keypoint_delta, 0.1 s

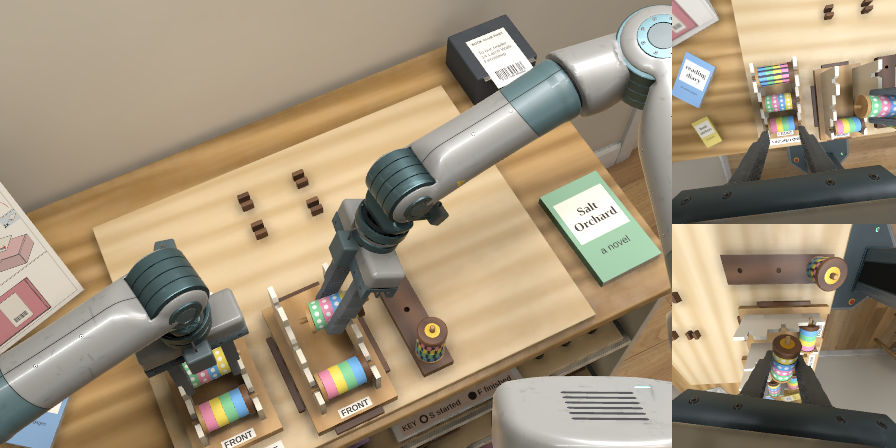R -63 1127 502, -38 90 -22, 29 -11 -95, 40. L -220 1100 403, 1 100 0, 91 0 42, 54. Base. Camera 1279, -4 87 49, 100 5 0

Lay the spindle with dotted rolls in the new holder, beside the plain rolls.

R490516490489492499499505513 L500500500 B500500500
